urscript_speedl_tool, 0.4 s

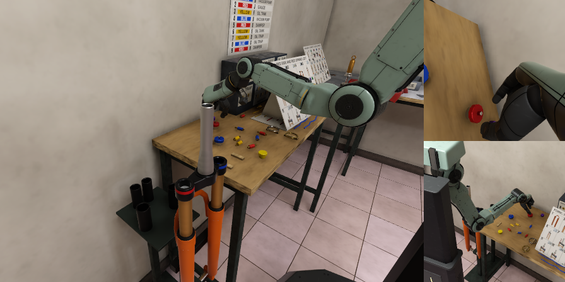R 26 353 884, 8 87 48, -99 1 15, 25, tips 19 26 148, 19 87 150, 8 52 89, -13 48 80. Base. Camera 622, 2 48 88, 100 -3 0

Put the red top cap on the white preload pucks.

speedl(in_tool([-0.006, 0.003, 0.009, 0.00, -0.01, 0.00]), a=5)
rq_move(194)
set_thumb([0.000, 0.000, 0.000])
set_index([0.000, 0.000, 0.000])
set_middle([0.000, 0.000, 0.000])
set_ring([0.000, 0.000, 0.000])
set_base([0.000, 0.000, 0.000])
